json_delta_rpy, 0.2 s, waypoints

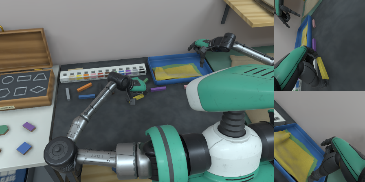R 652 -120 919, 21 6 -98, 94 26 22, 72, tips 15 -12 123, 15 106 124, 6 43 74, -10 40 66, -21 39 60. L 505 213 832, 26 8 -96, -32 95 0, 52, tips 15 -1 124, 15 -91 125, 6 -45 62, -10 -43 56, -22 -42 51. Base. Camera -183 343 1593, 69 -13 -72, -18 -98 1

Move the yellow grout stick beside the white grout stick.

{"right": {"position": {"x": 0.8, "y": 0.7, "z": -0.3}, "rotation": {"roll": 0.1, "pitch": -0.1, "yaw": 0.5}, "grip": 0.74, "thumb": {"thumb_x": -0.1, "thumb_y": -0.1, "thumb_z": 0.2}, "index": {"index_x": 0.1, "index_y": 0.6, "index_z": 0.0}, "middle": {"middle_x": 0.7, "middle_y": -0.4, "middle_z": 0.2}, "ring": {"ring_x": 0.0, "ring_y": -0.2, "ring_z": 0.5}, "little": {"little_x": 0.3, "little_y": -0.4, "little_z": 0.8}}, "left": {"position": {"x": -2.0, "y": 0.4, "z": -6.0}, "rotation": {"roll": 0.5, "pitch": -1.8, "yaw": -0.3}, "grip": 0.38, "thumb": {"thumb_x": 0.6, "thumb_y": -14.3, "thumb_z": 0.9}, "index": {"index_x": 0.7, "index_y": 14.4, "index_z": 0.1}, "middle": {"middle_x": 0.0, "middle_y": 0.0, "middle_z": -0.1}, "ring": {"ring_x": -0.1, "ring_y": -0.3, "ring_z": -0.2}, "little": {"little_x": 0.4, "little_y": 0.0, "little_z": 0.0}}, "base": {"forward": 0.1, "left": 0.0, "turn_left": 0.0}}
